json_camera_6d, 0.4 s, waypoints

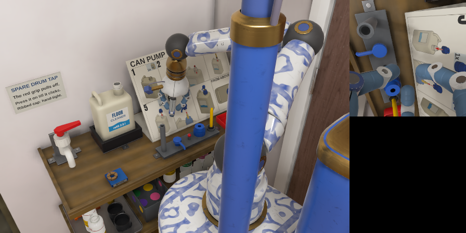R -7 -26 1115, -7 67 74, 10 -73 68, 24, tips 0 -20 147, 17 10 147, -17 10 147. Base. Camera 781, -3 -81 -59
{"arm": {"position": [-0.007, -0.026, 1.115], "rotation": [-0.993, -0.117, 0.014, 0.096, -0.731, 0.675], "gripper": 0.024, "thumb": [0.000, -0.020, 0.147], "index": [0.017, 0.010, 0.147], "middle": [-0.017, 0.010, 0.147]}, "base": [0.000, 0.000, 0.000]}

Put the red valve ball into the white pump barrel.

{"arm": {"position": [0.050, 0.048, 1.164], "rotation": [-0.870, -0.261, 0.419, 0.492, -0.526, 0.693], "gripper": 0.023, "thumb": [0.000, -0.020, 0.147], "index": [0.018, 0.010, 0.146], "middle": [-0.017, 0.010, 0.146]}, "base": [0.000, 0.000, 0.000]}
